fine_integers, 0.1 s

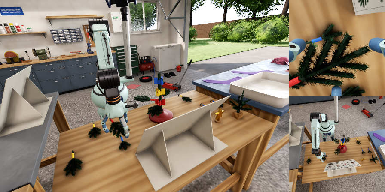R 535 -92 143, -4 1 -100, 66 -75 -4, 102, tips 0 -58 147, 52 29 147, -51 29 147. Base. Camera 1039 -181 537, -82 38 -43, 45 89 -8
53531,-9216,14308,-29146,-10945,571,10169,0,-5801,14719,5171,2930,14700,-5146,2902,14696,0,0,0

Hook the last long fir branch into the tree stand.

54104,-3433,16608,-28652,-12069,332,8675,0,-5102,14718,4026,2367,14700,-4002,2341,14694,-9,18,0
